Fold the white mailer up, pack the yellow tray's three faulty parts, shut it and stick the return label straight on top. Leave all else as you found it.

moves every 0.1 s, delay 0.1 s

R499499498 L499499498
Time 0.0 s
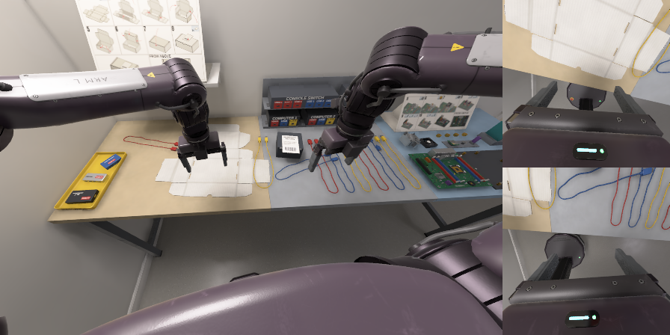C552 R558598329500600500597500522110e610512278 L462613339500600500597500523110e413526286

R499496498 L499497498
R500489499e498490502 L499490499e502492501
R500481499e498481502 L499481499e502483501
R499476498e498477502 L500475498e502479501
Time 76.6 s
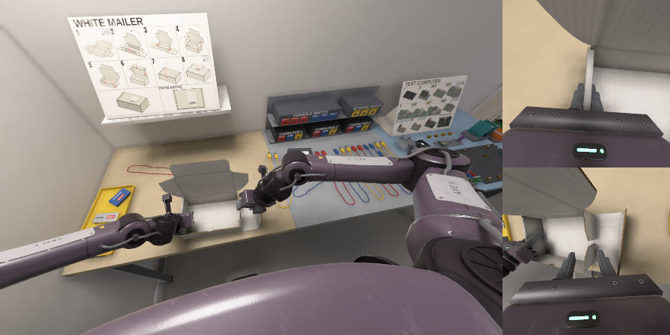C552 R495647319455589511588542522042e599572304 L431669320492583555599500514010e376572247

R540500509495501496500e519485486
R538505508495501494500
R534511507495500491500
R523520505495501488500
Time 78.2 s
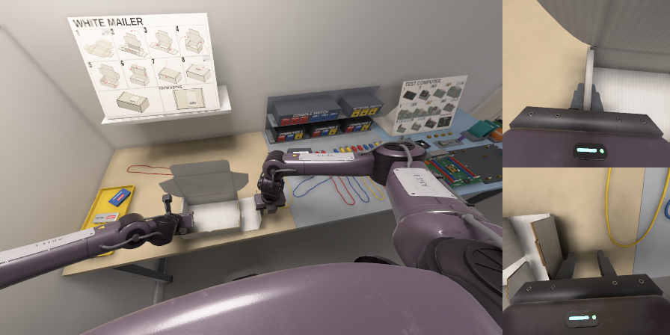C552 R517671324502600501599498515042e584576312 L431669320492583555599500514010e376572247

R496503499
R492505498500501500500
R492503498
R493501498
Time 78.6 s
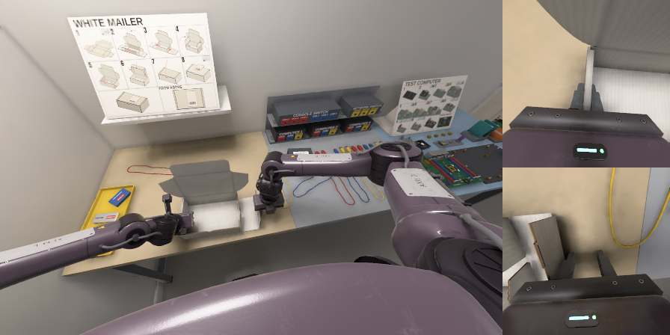C552 R515672324501600500599499514041e582577313 L431669320492583555599500514010e376572247

R492500498
R492499499
R494496499
R494492499
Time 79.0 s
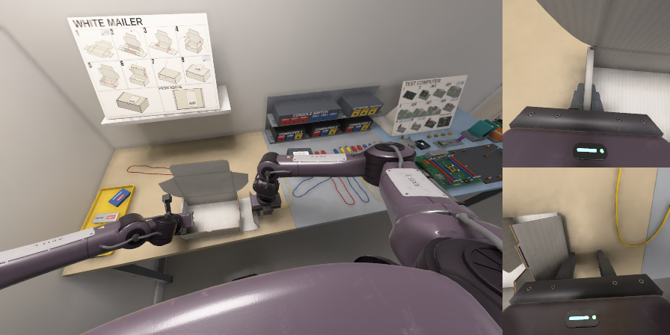C552 R513672324502600500599498514040e580578313 L431669320492583555599500514010e375572247

R493489498
R493487498500500503500
R491487498499500507500
R490488498499500510500
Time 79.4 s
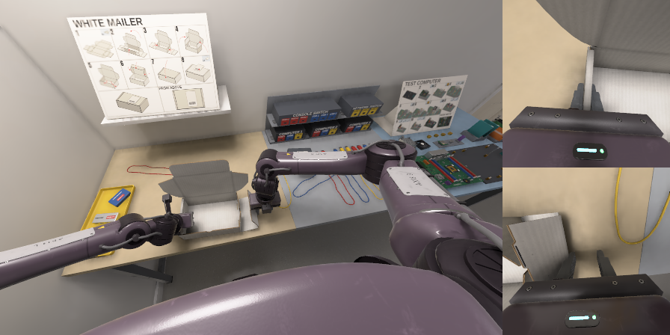C552 R512668323501600500599499514041e580576314 L431669320492583555599500514010e375572247

R490491498498500512500
R490494498498500513500
R490496498498500514500
R490497498498500514500
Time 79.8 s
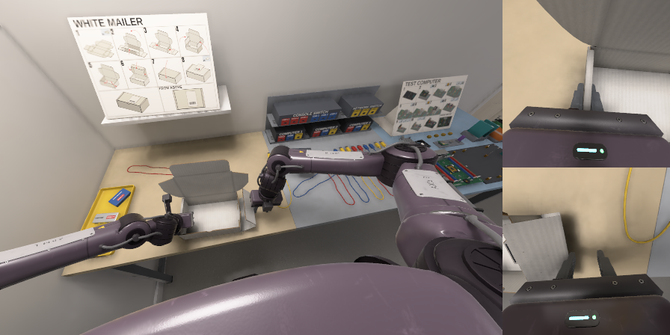C552 R509664323484599498598516514041e588575310 L431669320492583555599500514010e375572247

R490498498498500514500e517499489
R490498498499499512500
R493499498500500507500
R496500499500500503500
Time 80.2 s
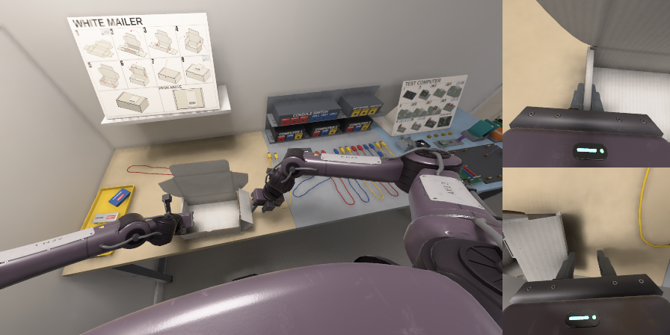C552 R505663323465594495593535513041e596575305 L431669320492583555599500514010e375572247

R498500499
hold
R498500499500500500500
R491496501503500505500
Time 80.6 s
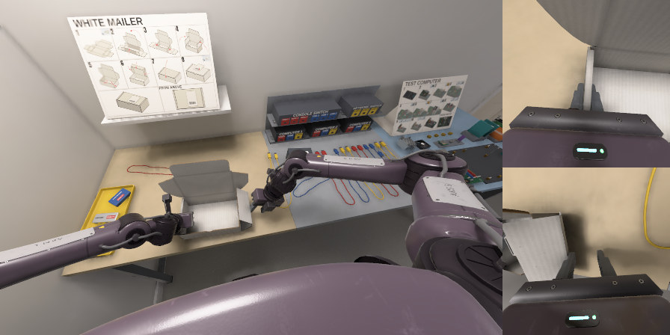C552 R504663322462593495592538513041e597575304 L431669320492583555599500514010e375572247

R483492504506499509500
R481490507508499511500
R480487509510499511500
R480484509512500507500
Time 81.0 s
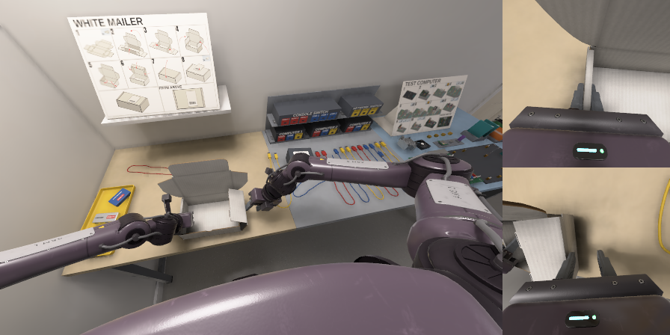C552 R499660324452588501587547517041e600576302 L431669320492583555599500515010e376572247

R479484509514501502500
R480489506514502496500
R483496503512503491500
R487501503511505489500
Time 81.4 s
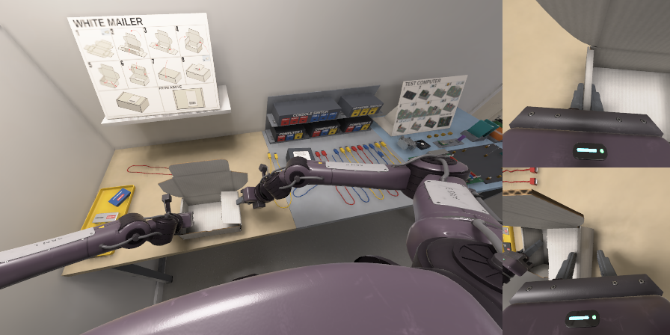C552 R490654328449584519585546526042e597577303 L431669320492583555599500515010e375572247

R491505503510506488500e468506517
R494509502509506487500e465507517
R495511502509506487500
R497514502509507488500
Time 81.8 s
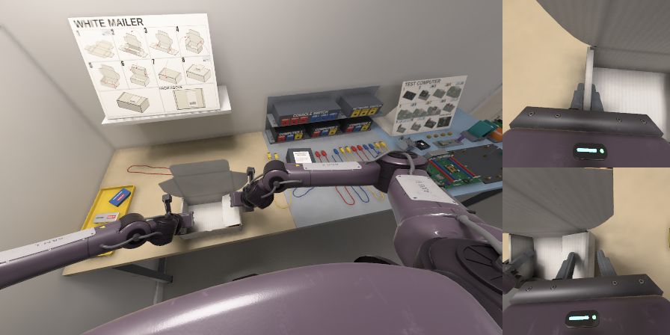C552 R485656329467587535593526525042e584581310 L431669320492583555599500515010e376572247

R499517502508507488500e463522502
R504522501507507487500e468529494
R507524502506506488500e474530489
R505513502504504493500
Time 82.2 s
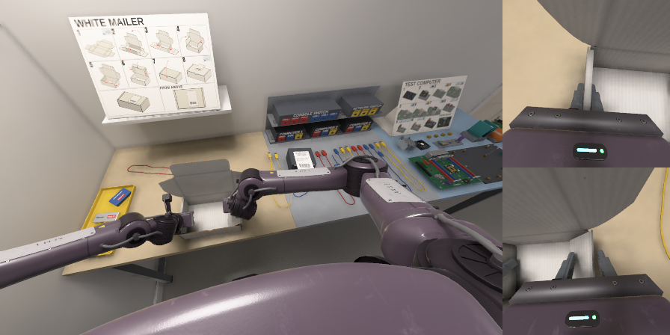C552 R484661330485586549598507517042e569589312 L431669320492583555599500515010e376572247

hold
hold
hold
R501501500500500500497
R501501500501500500500e503503497
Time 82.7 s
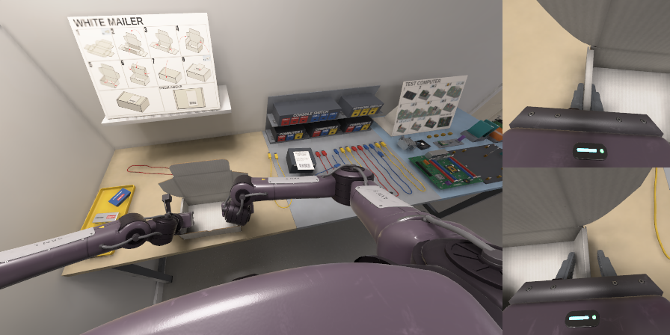C552 R485664330492585553599501514042e565594309 L431669320492583555599500514010e376572247

R501501501e504505495
R502501501502500500497e504504496
R502501501502500500497e504503497
R501501501e503502497
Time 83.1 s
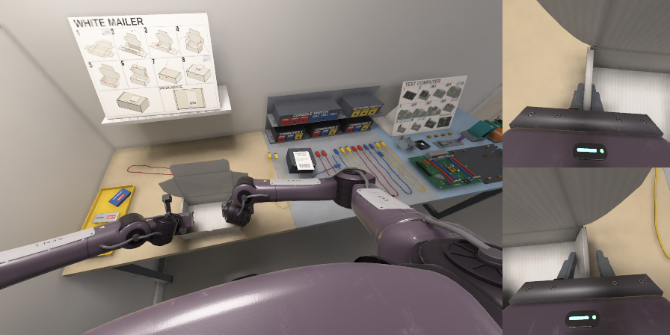C552 R485665330492584554599501514038e567595308 L431669320492583555599500514010e376572247

R501501501501500500497e503502498
R501501501502500500500e503501499
R501501501502500500497
R501501501
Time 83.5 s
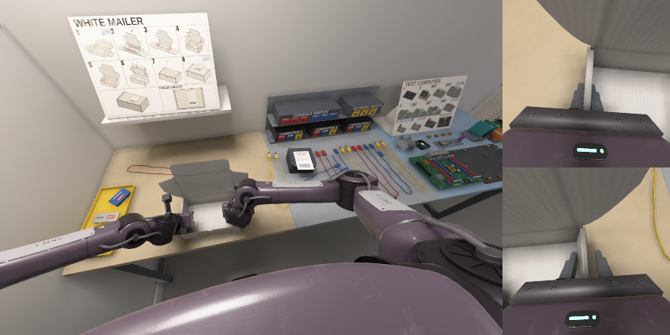C552 R485665331492583556599500514033e568596307 L431669320492583555599500514010e376572247

R501505501501500500497
R500509500
R501510499500500500497
R501511499
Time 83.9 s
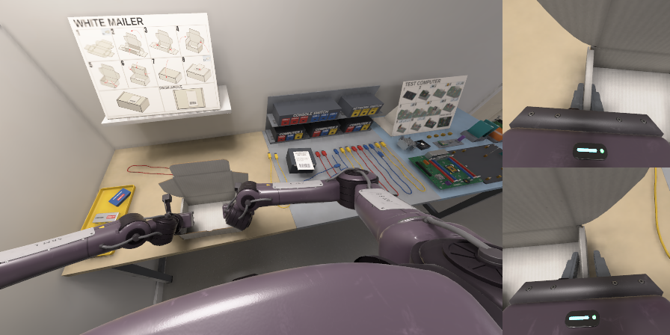C552 R485667331492582557599500514028e568595308 L431669320492583555599500514010e376572247

R501514500500500499497
R502515500
R502514500501500499497
hold
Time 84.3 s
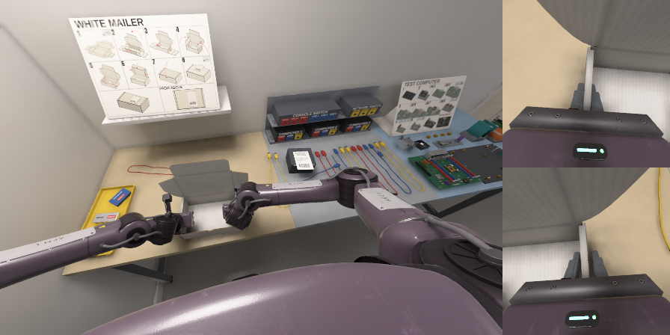C552 R485669332491583556599501514022e568595309 L431669321492583555599500514010e376572248

R503513501502500499497
hold
R504513502503501498497
hold
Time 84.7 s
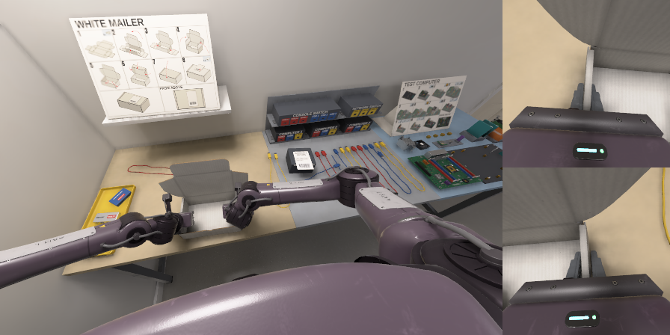C552 R484669331490583554599502515017e568594309 L431669321492583555599500514010e376572248

R504512502504501497485
R505510502
R503507501
R502504501
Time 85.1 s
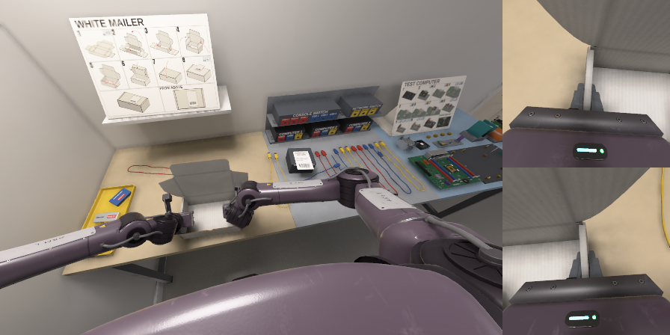C552 R485669331490583554599502515010e569595309 L431669321492583555599500514010e376572248

R502500501
R502498501
hold
hold
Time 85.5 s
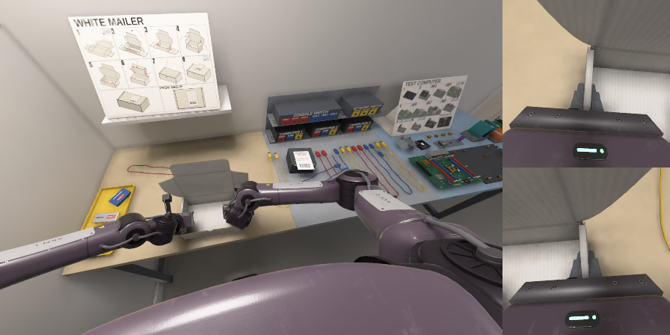C552 R485669331492583555599500515009e569596307 L431669320492583555599500514010e376572247

R501503501503501500510
R501507502
R501511502
R502515502e495489510
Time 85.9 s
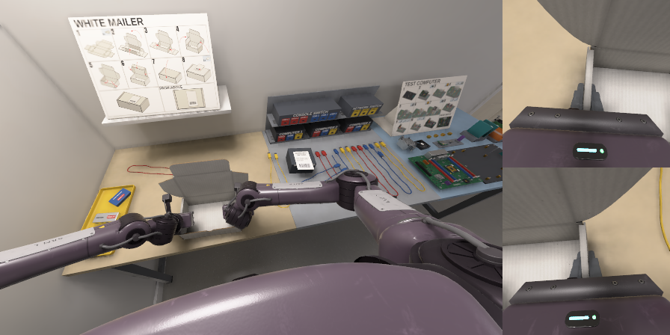C552 R485669331492583554599500515009e568596307 L431669320492583555599500514010e376572247

R502515502503501500504e495489510
R502514502504501500491e497492507
Re498494506
hold
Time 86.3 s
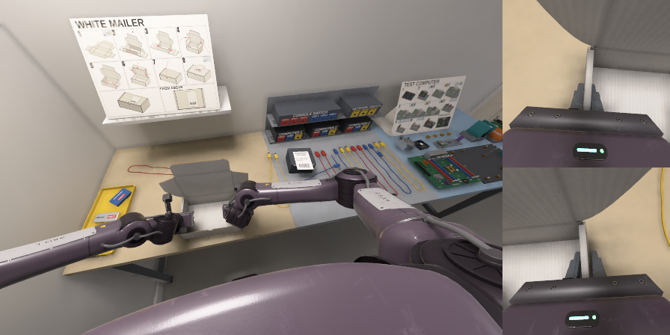C552 R485670332491584554599501514019e568595309 L431669321492583555599500514010e376572249

R502514502
hold
hold
hold
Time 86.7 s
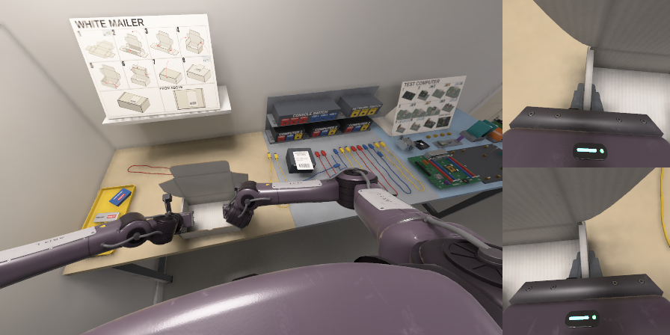C552 R485670332491584554599501514010e568595309 L431669321492583555599500514010e376572248

R502511502504500500540 L501505499503500500540
R502509501503500500540 L501502499502500500540
R502506501503500500540 L501499499502500501540
R502503501504500500540 L500496499502501501540
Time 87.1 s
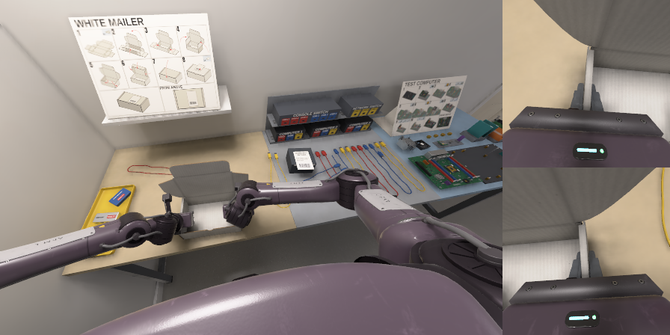C552 R485670331491584553599501514010e569596308 L431669320492584554599500514010e376572247

R502500501504500500540 L500494499502501500540
R501498500502500501527 L502493499501500500540
R501496499 L502489498501500500534
R501494498501499502500 L502485496
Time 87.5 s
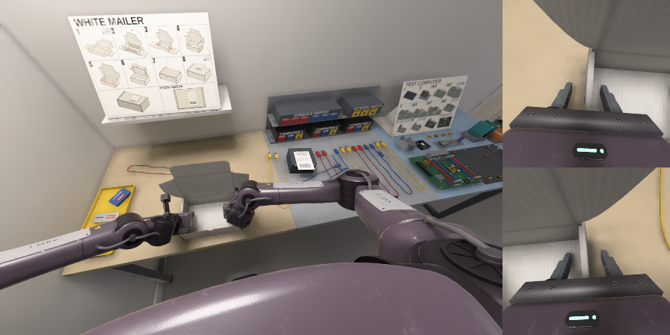C552 R486669330492584553599501514055e569596306 L432666319492583555599500514061e376571245

R501491496500498502500 L503479492500500500500e496490496
R501490494499498503500 L502472488e495487494
R502485491497495508500 L498466482498502502500
R504477489494492512500e534472505 L490467477496506505500
